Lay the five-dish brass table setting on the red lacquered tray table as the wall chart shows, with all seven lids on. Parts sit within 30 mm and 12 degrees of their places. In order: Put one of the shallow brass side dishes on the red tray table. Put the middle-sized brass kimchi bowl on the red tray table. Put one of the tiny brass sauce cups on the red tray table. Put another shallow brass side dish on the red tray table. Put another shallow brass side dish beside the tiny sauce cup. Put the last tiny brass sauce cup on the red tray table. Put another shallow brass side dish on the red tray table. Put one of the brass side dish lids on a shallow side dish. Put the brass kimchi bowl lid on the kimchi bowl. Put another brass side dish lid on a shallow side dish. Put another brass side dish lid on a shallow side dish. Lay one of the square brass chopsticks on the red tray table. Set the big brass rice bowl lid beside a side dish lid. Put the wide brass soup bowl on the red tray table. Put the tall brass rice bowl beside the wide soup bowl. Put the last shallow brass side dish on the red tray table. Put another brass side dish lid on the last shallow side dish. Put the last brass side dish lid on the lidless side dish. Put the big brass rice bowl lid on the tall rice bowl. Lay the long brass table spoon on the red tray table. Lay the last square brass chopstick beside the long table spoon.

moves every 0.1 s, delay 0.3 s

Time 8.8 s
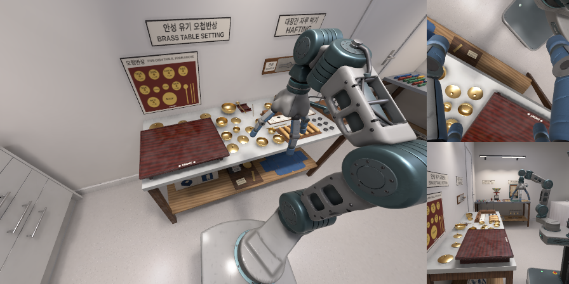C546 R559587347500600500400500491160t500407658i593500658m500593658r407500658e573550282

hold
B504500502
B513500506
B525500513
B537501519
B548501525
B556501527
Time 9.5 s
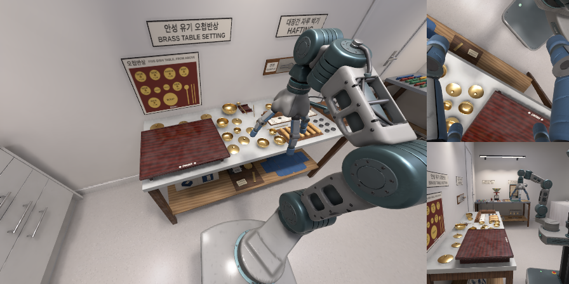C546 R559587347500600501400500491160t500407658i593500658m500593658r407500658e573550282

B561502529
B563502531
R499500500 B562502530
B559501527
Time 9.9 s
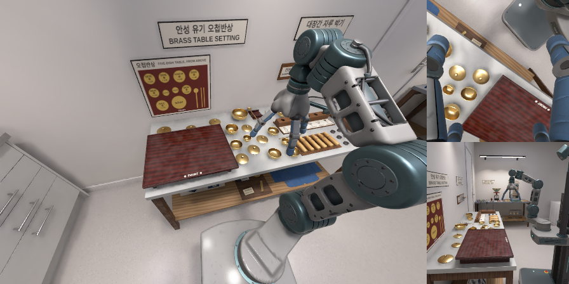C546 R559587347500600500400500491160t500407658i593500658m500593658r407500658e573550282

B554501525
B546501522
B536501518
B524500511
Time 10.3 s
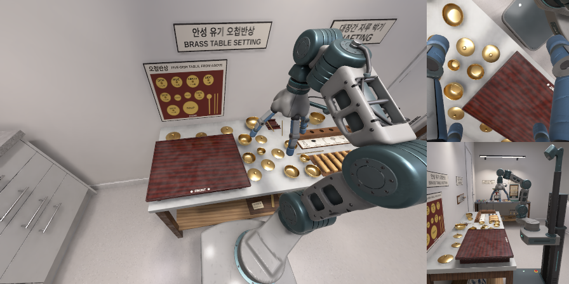C546 R559587347500600500400500491160t500407658i593500658m500593658r407500658e573550281

B511500504
hold
hold
hold
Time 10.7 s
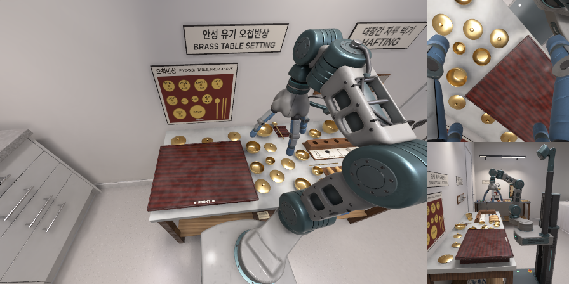C546 R559587347500600500400500491160t500407658i593500658m500593658r407500658e573550281

hold
hold
hold
R500496500e500496500
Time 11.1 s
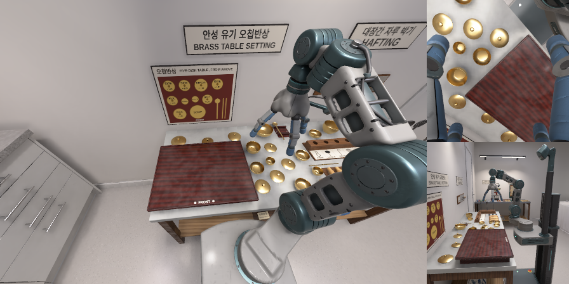C546 R559587347500600500400500491160t500407658i593500658m500593658r407500658e573550282

R500489500e500489500
R500480500e500482501
R500475500e499479502
R500475500e499478502
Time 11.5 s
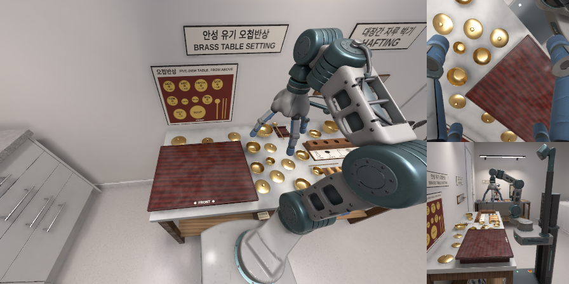C546 R559586347500600500400500491160t500407658i593500658m500593658r407500658e573550282

R500477500e500478501
R500481500e501478499
R500489500e501482497
hold
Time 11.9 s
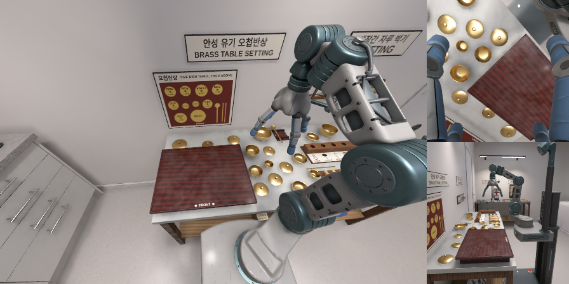C546 R559585347500600500400500491160t500407658i593500658m500593658r407500658e573550282

hold
hold
hold
hold
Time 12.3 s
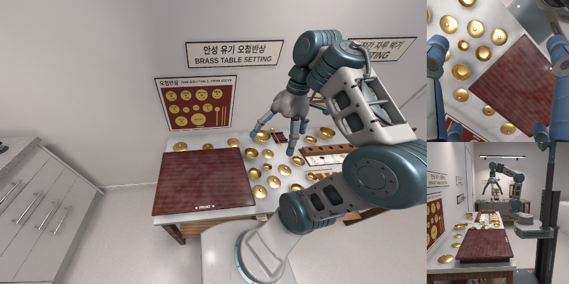C546 R559587347500600500400500491160t500407658i593500658m500593658r407500658e573550281

R508506499500502500500
R518514498500505500500
R529525497500508500500
R535533497500510500500t500506500i494500500m500494500r506500500
R539537496500512500500t500512500i488500500m500488500r512500500
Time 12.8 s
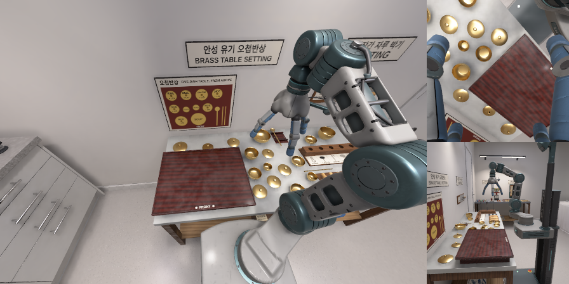C546 R562589346500600500400500493160t500407658i593500658m500593658r407500658e574550280

R540537495500512500500t500512500
R540538495500511500500t500511499i489500499m500489499r511500499
R539539496501511500500t500511500i489500500m500489500r511500500
R540539496501512500500t500511500i489500500m500489500r511500500
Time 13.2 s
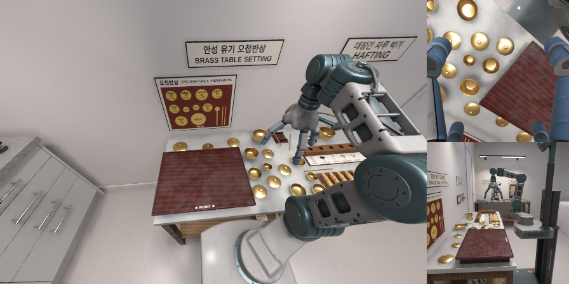C546 R576603345500600500400500508151t500415658i585500658m500585658r415500658e575550274

R539538496500512499500t500512500i488500500m500488500r512500500
R539538497500512499500t500511500i489500500m500489500r511500500
R539539497500511499500t500511500i489500500m500489500r511500500
R539539496501511499500t500505500i490500500m500490500r510500500
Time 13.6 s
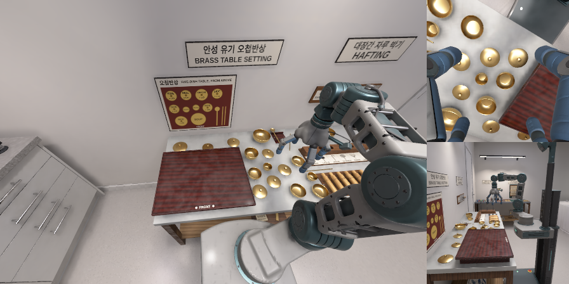C546 R593619343499600500403499524125t500429658i573500658m500573658r427500658e576550274

R539539496501511499500t500505500i496500500m500496500r504500500
R539539497500511499500i496500500m500496500r504500500
R539539497500511499500t500507499i491500499m500491499r509500499
R539539497500511499500t500501500i498500500m500498500r502500500
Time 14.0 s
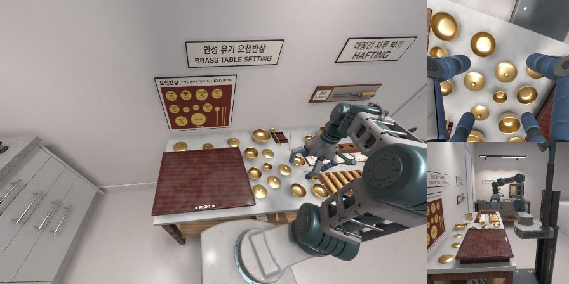C546 R609635342499600500408499540101t500440658i560500658m500560658r440500658e581550280

R539539497501511499500
R539540497501511499500e530514519
R539540497500511498500e531517518
R538540497500511498500
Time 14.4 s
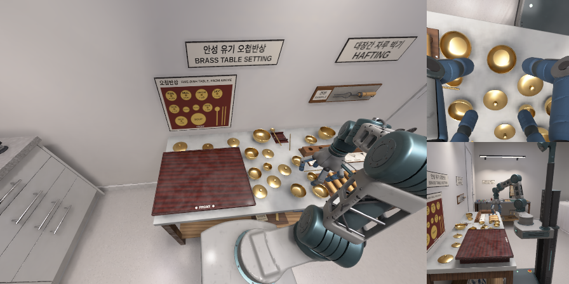C546 R625652340499600500416499554092t500444657i555500657m500555657r445500657e591553290

R536539498500511499500
R530534498500509499500
R522526499500506499500
R511514500
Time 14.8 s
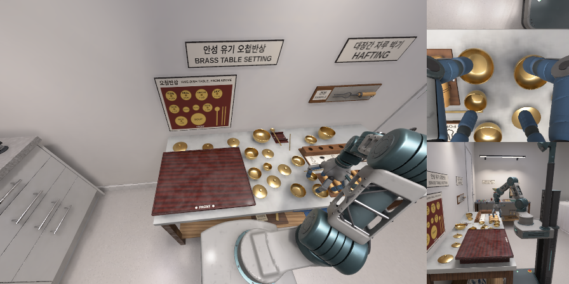C546 R641669339499600500426500567095t500443658i557500658m500557658r443500658e605561298

hold
hold
hold
hold
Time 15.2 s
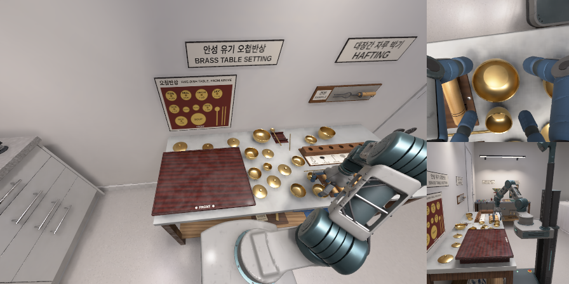C546 R648678338499600500431500572096t500443658i557500658m500557658r443500658e610566300

R502508502
R502516503
R502520502
R501519501t500506500i494500500m500494500r506500500
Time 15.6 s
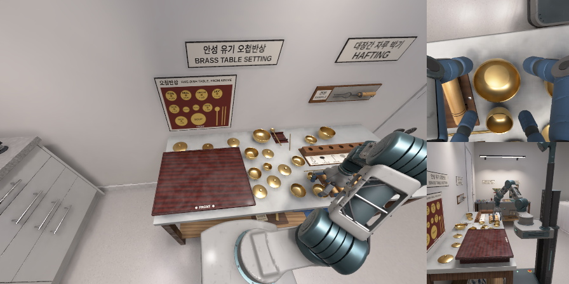C546 R649678338500600500431500572096t500443658i557500658m500557658r443500658e611566301

R500515500t500501500i498500500m500498500r502500500
R500511500t500505499i492500499m500492499r508500499
R499506500t500505500i495500500m500495500r505500500
Ri495500500m500495500r505500500
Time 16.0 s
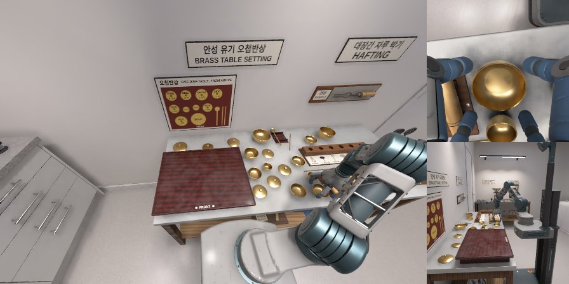C546 R649686339500600500431500572091t500446658i555500658m500555658r445500658e614570304

Rt500505500i495500500m500495500r505500500
Rt500502500
Rt500506499i490500498m500490498r510500498
Rt500510498i484500497m500484497r515500497
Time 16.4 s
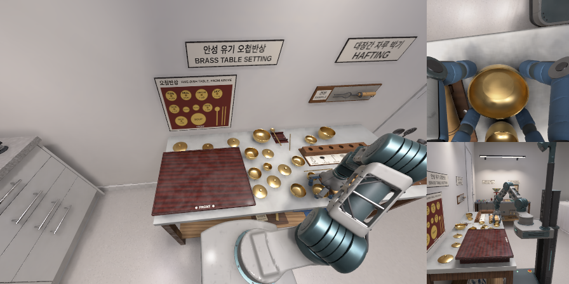C546 R649689339500600500431500572080t500450658i550500658m500550658r450500658e614571305

Rt500511497i483500496m500483496r516500496
hold
Rm500485496
R499494500t500509498
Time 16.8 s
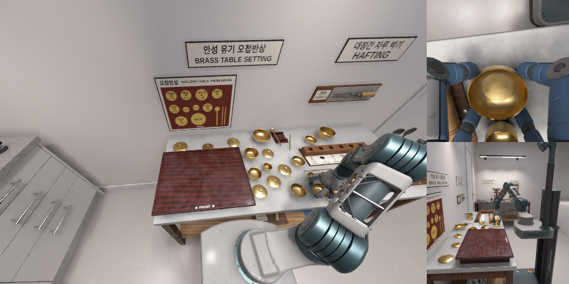C546 R649689339500600500431500572074t500453657i547500657m500546657r454500657e614571305

R496484500
R486474502
R471468504
R459469506
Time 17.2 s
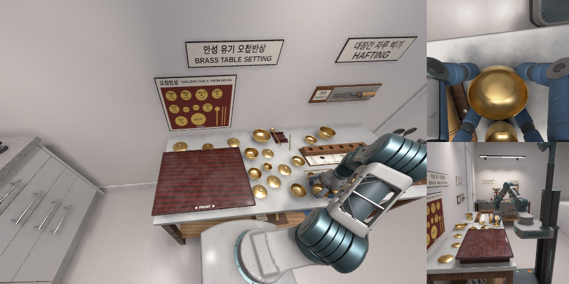C546 R649687339500600500431500572074t500453657i547500657m500546657r454500657e613569304

R451474507500500500500
R448481508
R446485508
R445488508
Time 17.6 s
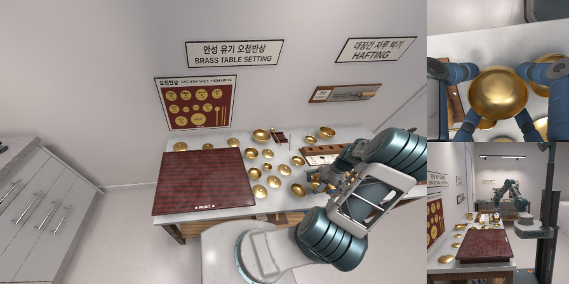C546 R636675341500600500431500572074t500453657i547500657m500546657r454500657e600559300

R445490508e475491493
R445492508
R445494508
R444495509500499501500
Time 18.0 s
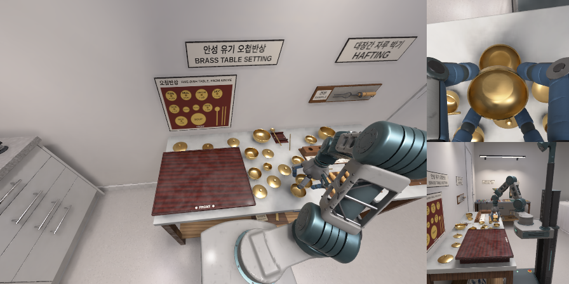C546 R613669344501600500431500572074t500453657i547500657m500546657r454500657e588554297

R444496509
R445497508
R445498508
R444499509500499500500e485501508
